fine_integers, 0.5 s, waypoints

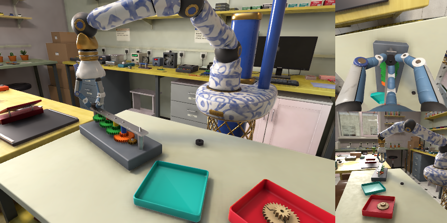R 557 -286 108, 0 0 -100, -82 57 0, 20, tips 0 -19 146, 15 9 146, -15 10 146. Camera 945 296 327, -77 -53 -36, -57 82 1
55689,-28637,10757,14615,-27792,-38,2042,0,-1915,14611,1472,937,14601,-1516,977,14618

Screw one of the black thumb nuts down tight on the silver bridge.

55842,-28579,10826,12148,-28944,-51,652,0,-1111,14237,535,273,14103,-696,147,14116
